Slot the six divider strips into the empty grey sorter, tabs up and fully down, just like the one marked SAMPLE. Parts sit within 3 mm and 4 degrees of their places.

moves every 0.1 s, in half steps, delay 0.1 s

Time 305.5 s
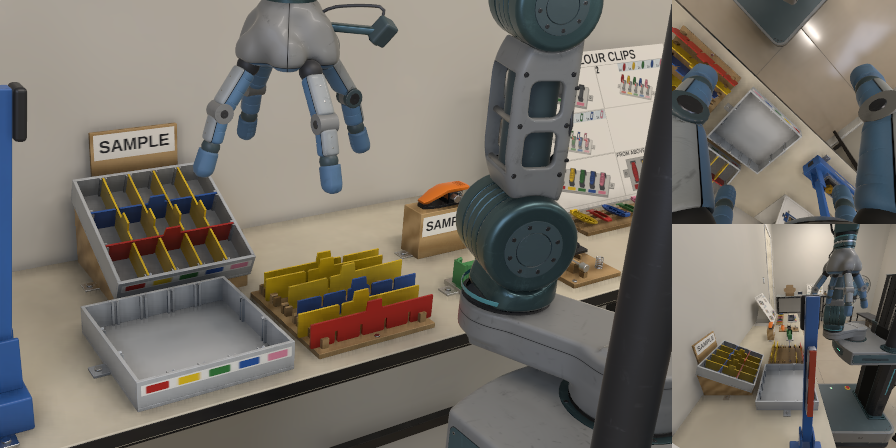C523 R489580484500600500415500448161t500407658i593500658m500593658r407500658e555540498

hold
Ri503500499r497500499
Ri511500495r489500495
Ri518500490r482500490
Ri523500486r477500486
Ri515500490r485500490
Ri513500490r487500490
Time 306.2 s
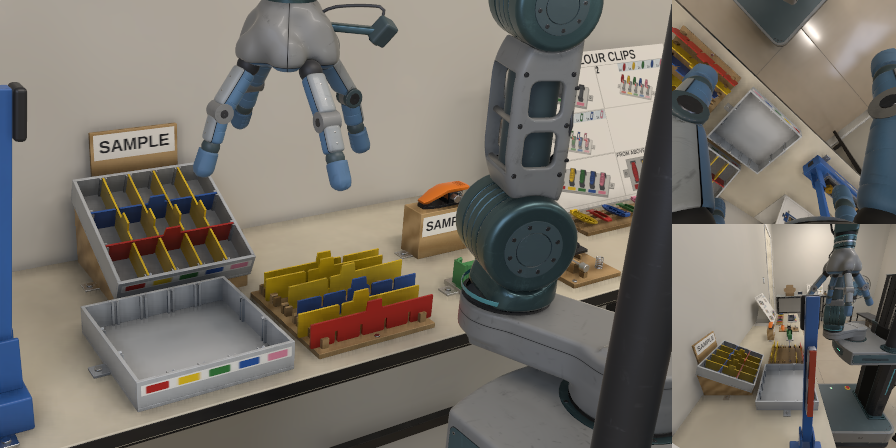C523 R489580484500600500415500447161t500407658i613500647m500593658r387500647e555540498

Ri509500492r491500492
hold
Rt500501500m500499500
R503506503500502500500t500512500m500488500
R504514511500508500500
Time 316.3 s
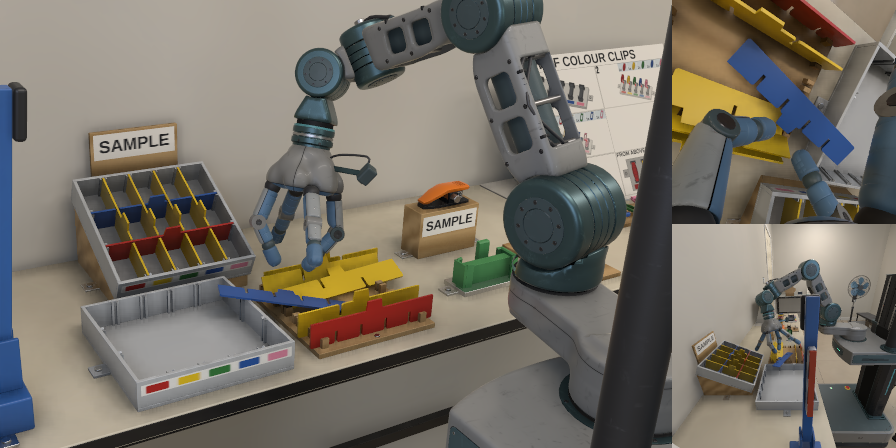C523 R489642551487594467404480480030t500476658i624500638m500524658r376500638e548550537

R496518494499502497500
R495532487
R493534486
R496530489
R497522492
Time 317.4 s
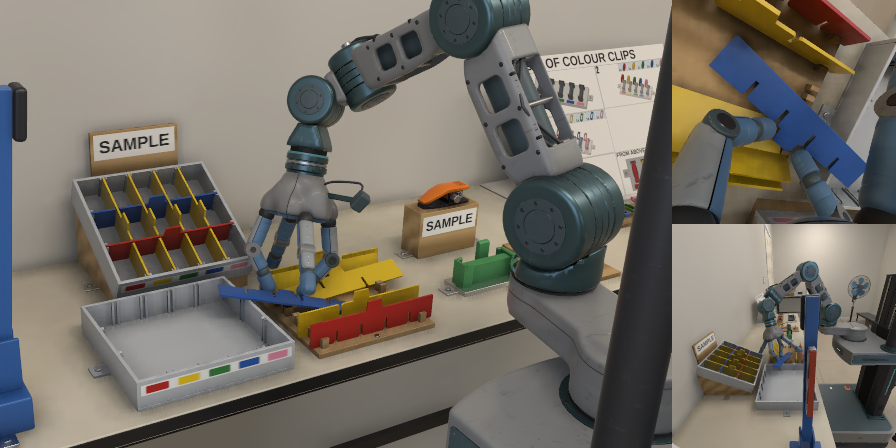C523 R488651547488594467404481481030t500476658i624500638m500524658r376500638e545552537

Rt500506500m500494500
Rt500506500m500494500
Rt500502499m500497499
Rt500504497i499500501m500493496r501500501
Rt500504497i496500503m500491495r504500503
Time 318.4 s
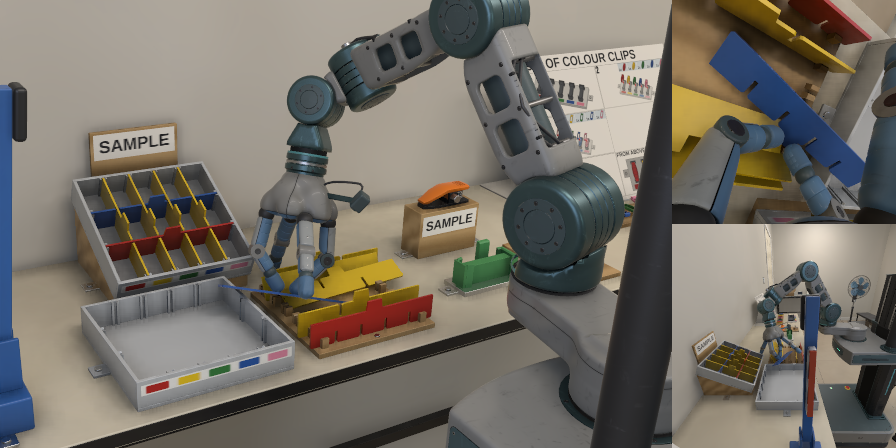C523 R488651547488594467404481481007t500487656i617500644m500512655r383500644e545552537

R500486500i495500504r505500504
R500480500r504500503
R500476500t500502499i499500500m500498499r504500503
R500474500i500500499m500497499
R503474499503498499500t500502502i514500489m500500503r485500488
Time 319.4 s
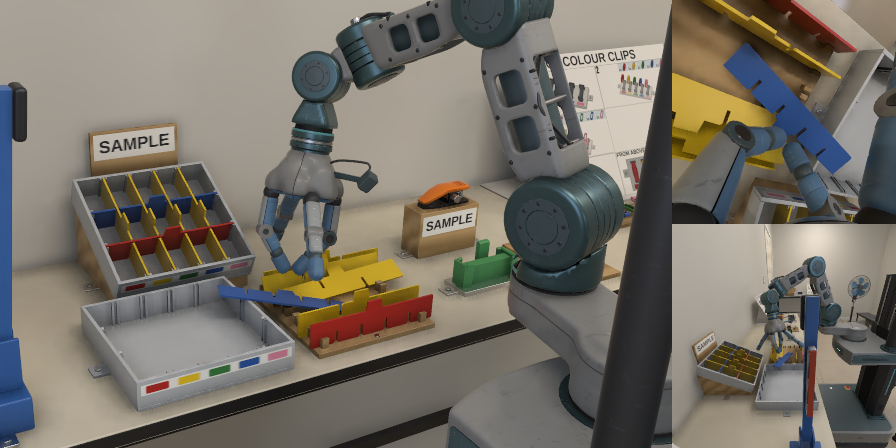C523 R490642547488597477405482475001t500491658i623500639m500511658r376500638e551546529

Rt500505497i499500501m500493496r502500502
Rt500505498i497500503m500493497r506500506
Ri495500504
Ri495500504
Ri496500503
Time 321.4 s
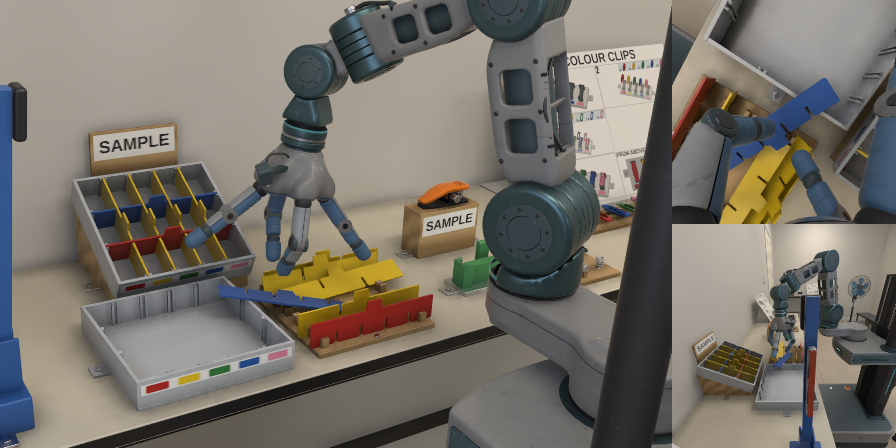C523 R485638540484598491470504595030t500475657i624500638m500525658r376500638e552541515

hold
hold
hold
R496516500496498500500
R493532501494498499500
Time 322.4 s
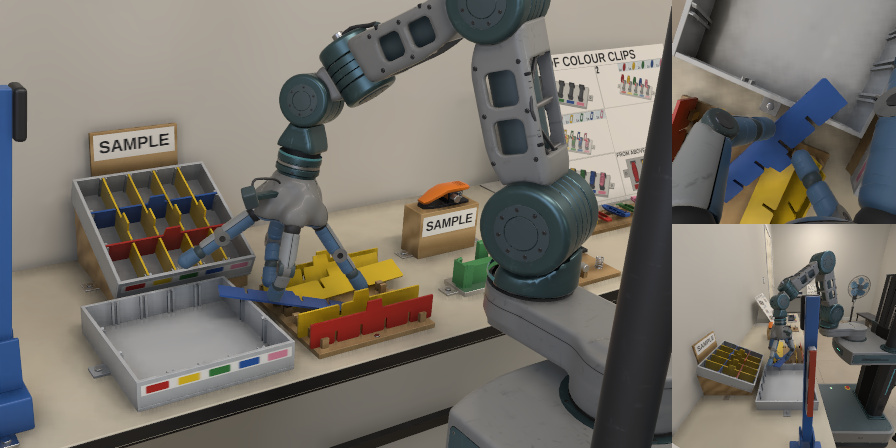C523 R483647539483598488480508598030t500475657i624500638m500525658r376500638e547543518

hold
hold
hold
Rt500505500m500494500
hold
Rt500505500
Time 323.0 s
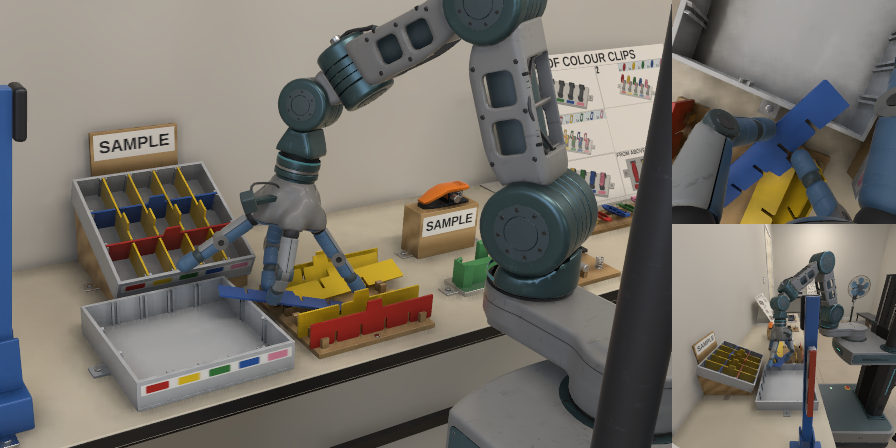C523 R483648539483598488480508598026t500478658i624500638m500522658r376500638e546543519

Rt500505500m500494500
Rt500505500m500494500
Rt500505500m500494499
Rt500500499m500493499
Rt500504498m500495498
Rt500507496i498500502m500491495r502500502
Rt500509496i494500506m500490494r507500506
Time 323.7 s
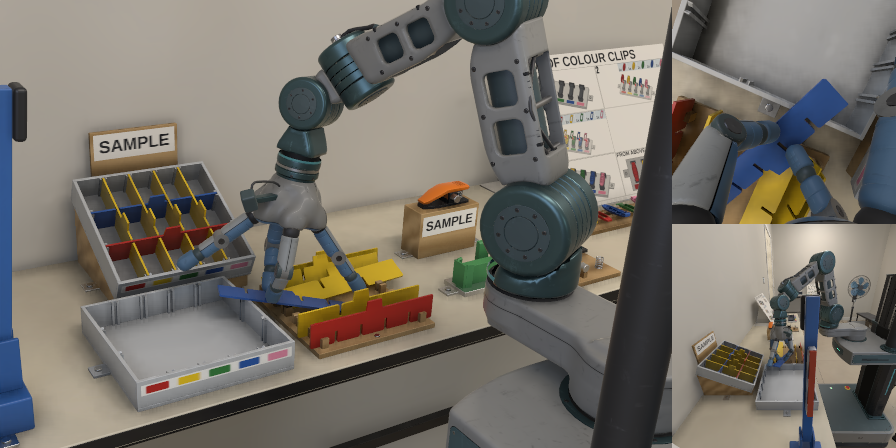C523 R483648539483598489480508598016t500481658i624500638m500516658r376500638e546543519

Ri493500506
Ri492500506r507500506
R501500498i493500506r507500505
R500496500i493500505r507500505
R500490500i493500505r507500505
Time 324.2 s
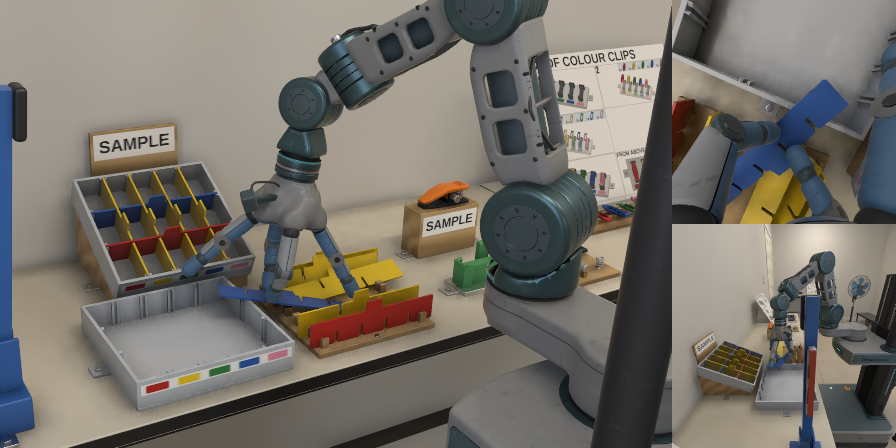C523 R483648539483598488480508598016t500482658i615500646m500517658r384500645e546543518

R500484500i494500504r507500505
R500478500i494500504r507500505
R500476500
R504478500501498498500i497500502r501500501
R511484501502494496500r497500498
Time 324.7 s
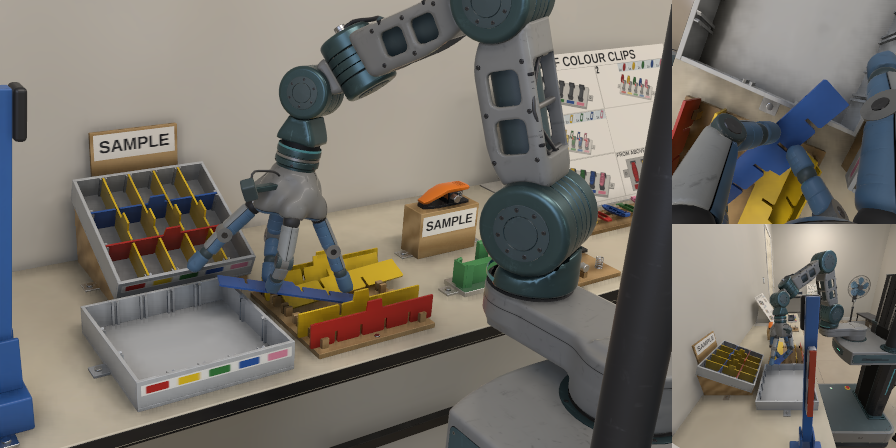C523 R483643539483598488480508598016t500482658i606500652m500517658r394500652e548542517

R519490502504488495500
R525496503508482493500
R532500502509478491500
R532504502509476489500
R536508503509476489500
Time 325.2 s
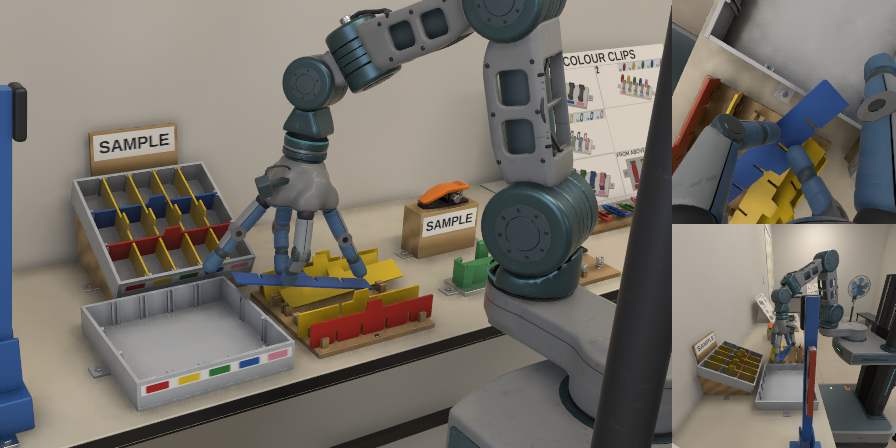C523 R489641539489599492468504595016t500482658i605500653m500517658r392500651e551541515

R534512502509476489500
R531510503511478490500
R528506502509482491500
R518504499505488494500
R508502502
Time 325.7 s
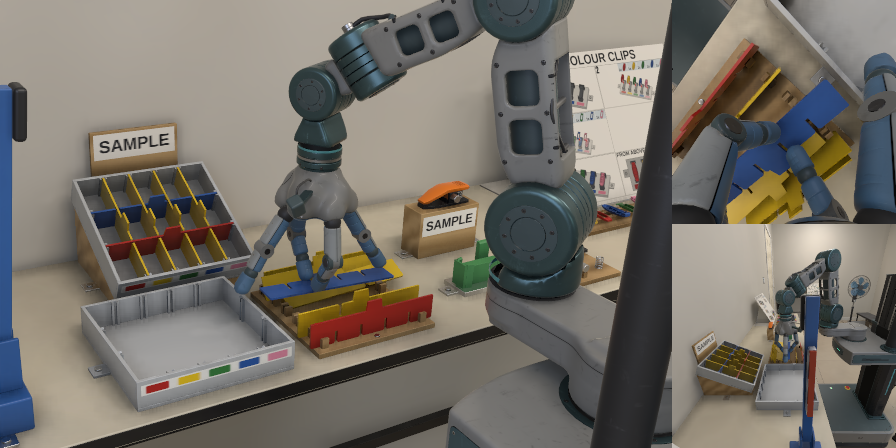C523 R497643540499600499449500586016t500482658i605500653m500517658r391500651e553541513

hold
hold
hold
R502510496500500504500
R501522494500500509500
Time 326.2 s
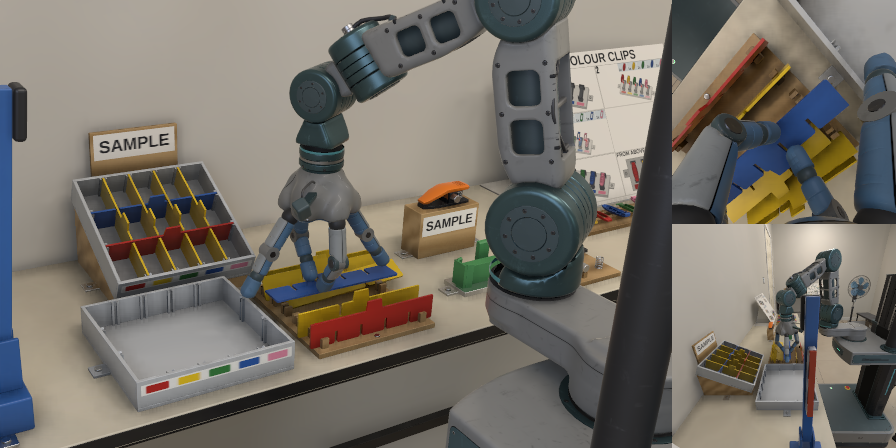C523 R498644540500600500447500585016t500482658i605500653m500517658r391500651e553541513

R502524496
R501520498
R500516500499500502500
R500512500
R502508501
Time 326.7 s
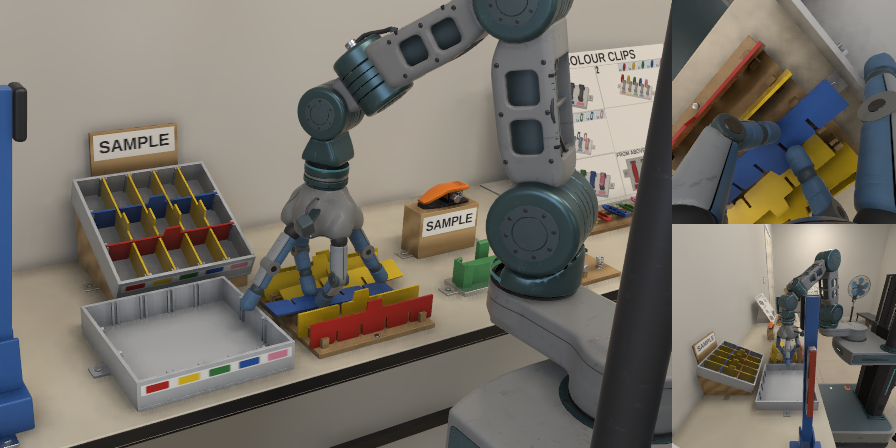C523 R498649540496600500448498585016t500482658i605500653m500517658r391500651e553541514

R500506500
hold
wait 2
Rt500507497i503500498m500490495r498500498
Rt500503498i508500494m500496497r494500496
Rt500497499i516500488m500503499r491500493
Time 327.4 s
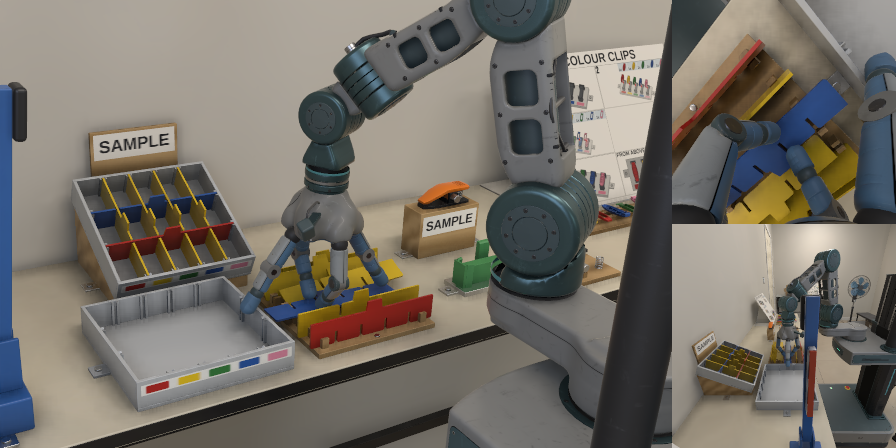C523 R498650540496600500448498585016t500482658i606500652m500517658r391500650e552541514

Rt500496500i515500489m500505500
Rt500495500i512500490m500506500r494500495
Rm500504500r494500495
Rt500499500r495500495
Rr495500495
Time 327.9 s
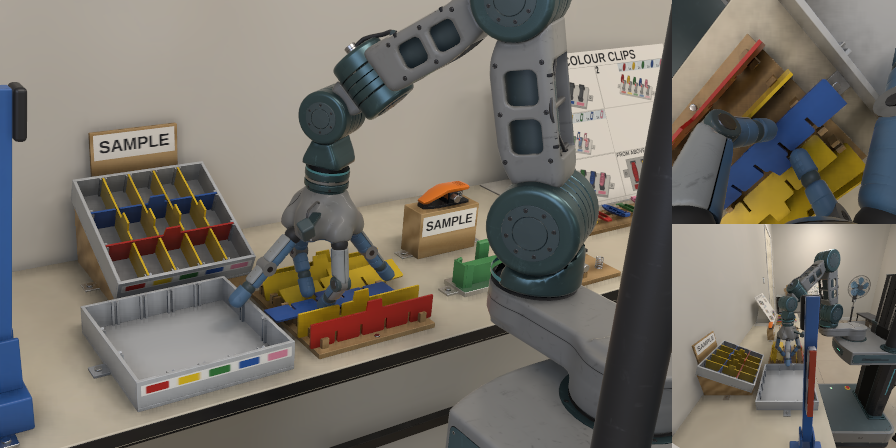C523 R498650540496600500448498585026t500477657i623500639m500522657r380500642e553541514

R500496500
R500490500
R500476500
R500460500
R501454503500492500500
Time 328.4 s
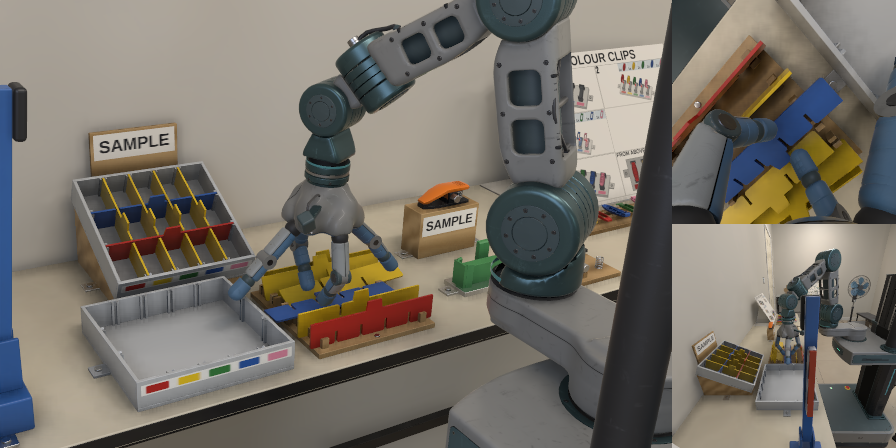C523 R499647540496600500448498585026t500477657i624500638m500523657r376500638e554541514

R500460504501480498500
R501472507501464498500
R502486510499448497500
R504494515499434497500
R503500517501424498500
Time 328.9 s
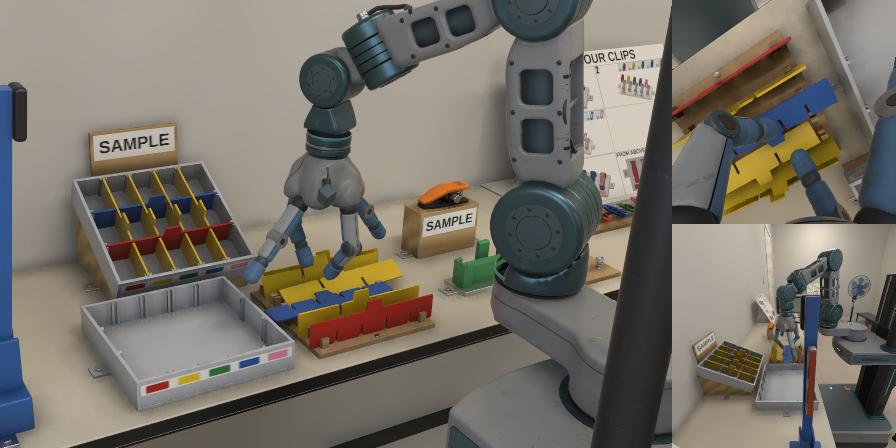C523 R499639541497600499424499565026t500477657i624500638m500523657r376500638e558540513

R502500519503420499500
R503500517503418499500
R503500517501418498500
R503500517501418498500
R503508517503424499500
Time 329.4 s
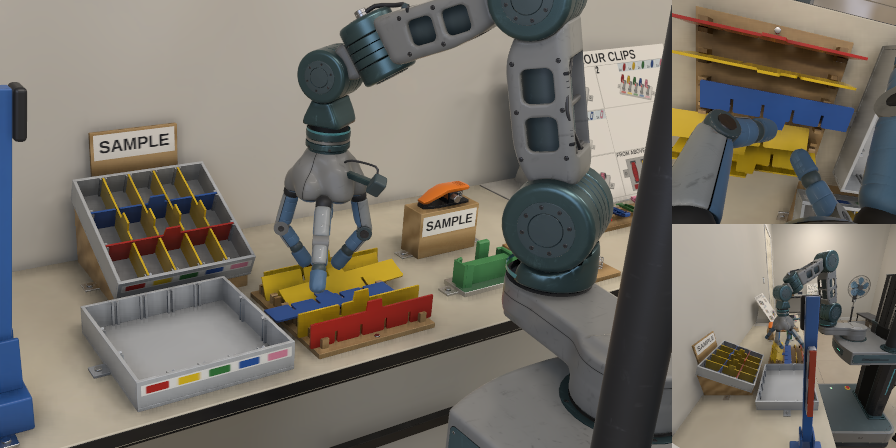C523 R500639546499600498400499496026t500477657i624500638m500523657r376500638e558541517

R504518515503434499500
R503526512502450501500
R501524507502464501500
R501516503502480501500
R500508500500492500500
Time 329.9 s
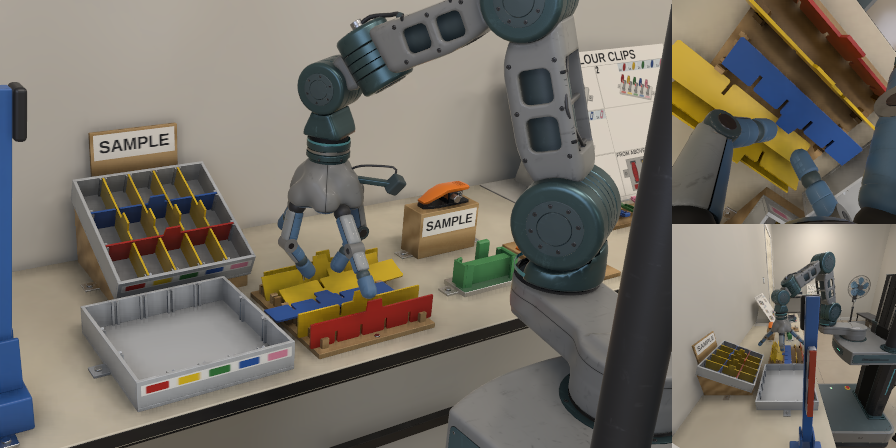C523 R501644549500600500414500449026t500477657i624500638m500523657r376500638e556542521

hold
hold
hold
R499512502494500495500t500495500m500505500
R498526504485500489500
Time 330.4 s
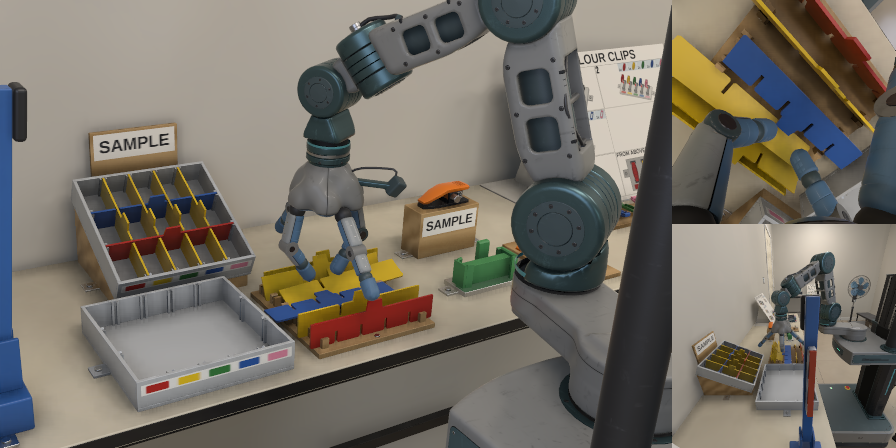C523 R500645549500600499415500447027t500477657i624500638m500523657r376500638e556543521

R497530503484500491500
R499526502487500494500t500499500
R502518501
R500514500
R502510496
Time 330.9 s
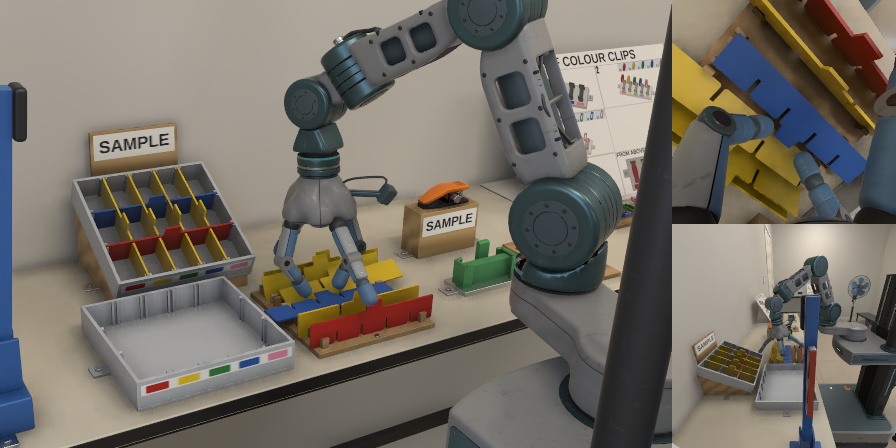C523 R500651550507599489415500447036t500473657i624500638m500527657r376500638e548546527

R505506494
R505506494
R503506493
R507504490
R508502488
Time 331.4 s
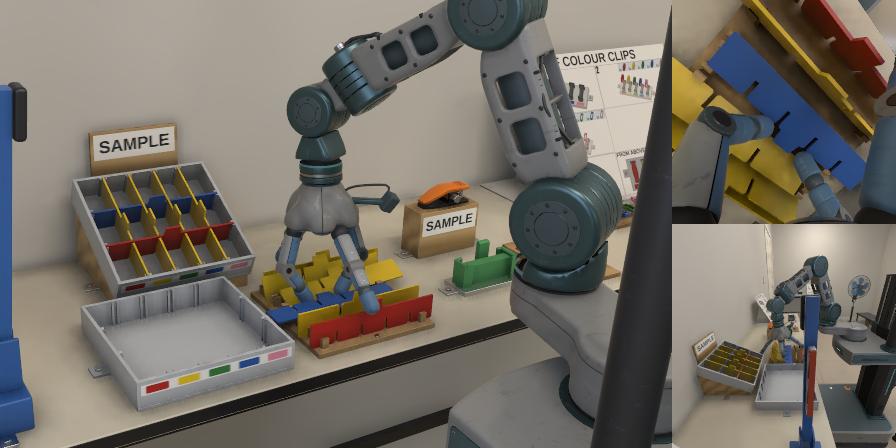C523 R501653548506599489415500447036t500473657i624500638m500527657r376500638e548546527

R505504494
R501506498
R500504500
R501502498
R502500496
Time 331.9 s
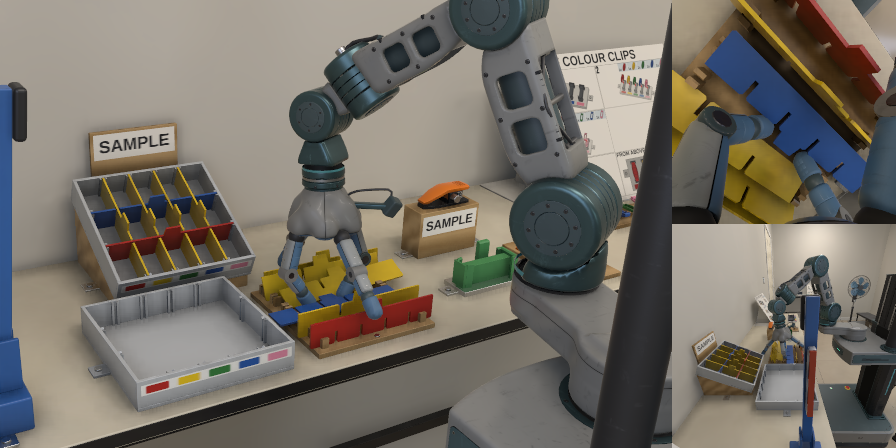C523 R502654547506599489415500447036t500473657i624500638m500527657r376500638e549546526

R502498496
R502494496
R503494497
R503494497
R502494496
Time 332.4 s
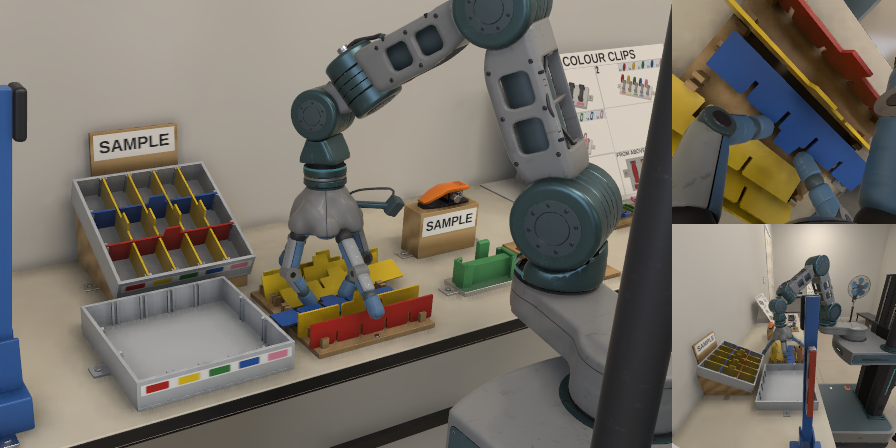C523 R503653546506599489415500447036t500473657i624500638m500527657r376500638e550546526

R503494495
R503494495
R504496495
R504496495
R503498495
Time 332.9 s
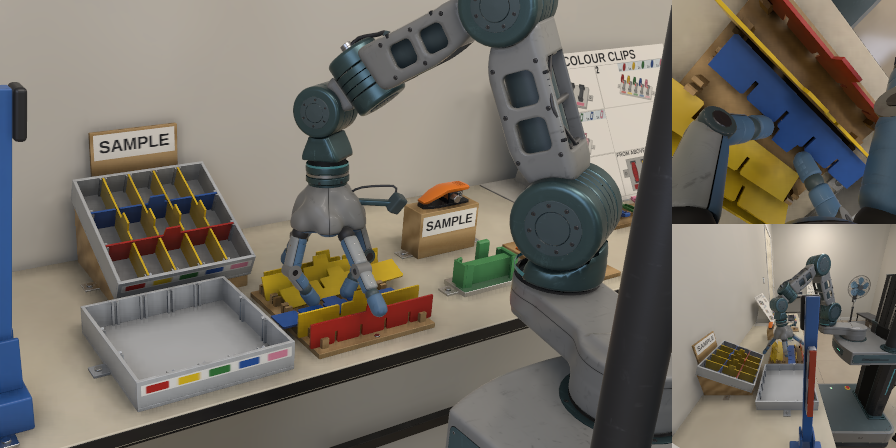C523 R504652544506599489415500447036t500473657i624500638m500527657r376500638e551545525

R503498495
R502500496
hold
hold
R501490498t500505500m500496500
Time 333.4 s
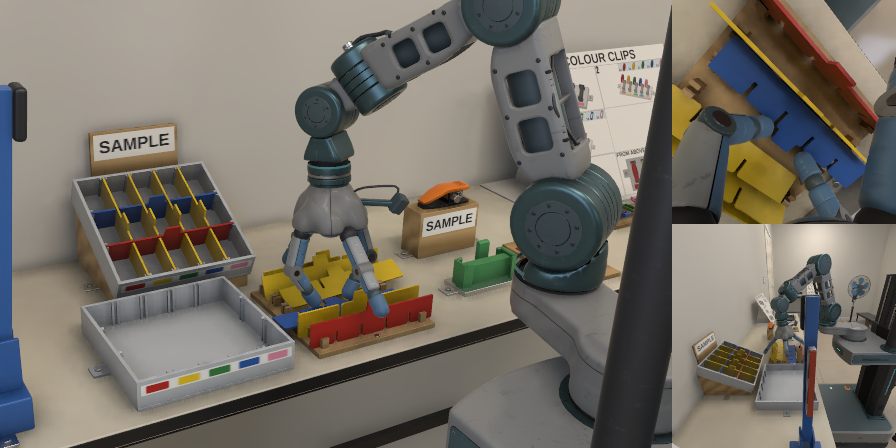C523 R504652544506599489415500447036t500473657i624500638m500527657r376500638e552545524

R501478498
R500464500t500505500m500496500
R499456502501502498500t500503500m500496500
R500458500502512496500t500504498i499500500m500494497r501500501
R500466500503526493500t500501500i500500499m500498500r499500500
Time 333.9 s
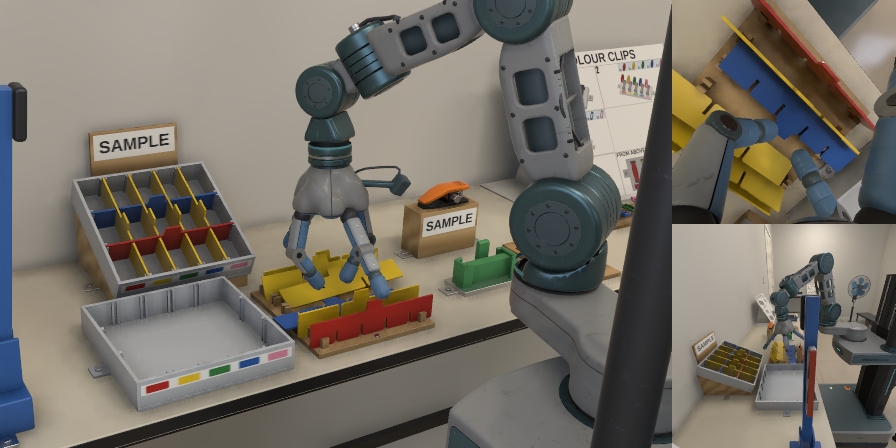C523 R504644544507599490414501449025t500479657i624500638m500522657r376500638e555543522

R498480504505544489500t500504499i499500501m500495498r501500501
R497494503506560483500t500507497i496500503m500490496r505500504
R497500503505572480500t500499500i501500500m500502501r499500500
R496500505502578477500t500496502m500504503
R497500505500582476500m500506503
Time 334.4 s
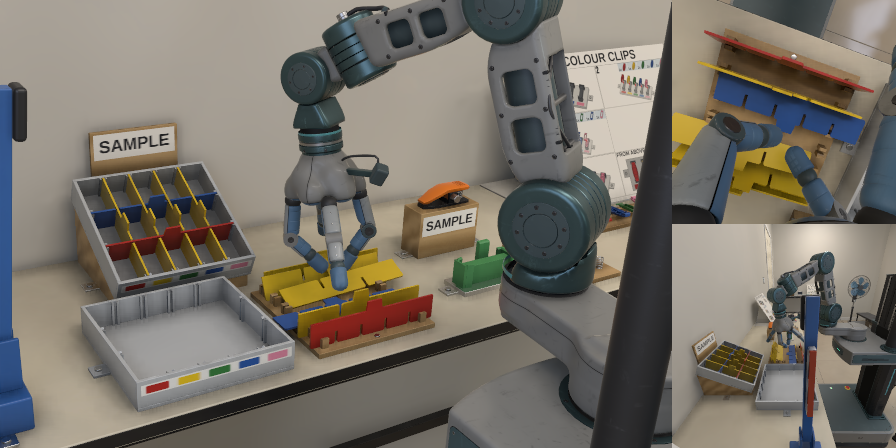C523 R504640544515598488401514497015t500483656i622500640m500517655r378500640e551543521

R497502505497582477500t500498501r499500499
R497502505492582479500
R498502508489580480500
R500508509488572483500
R500514504488560488500
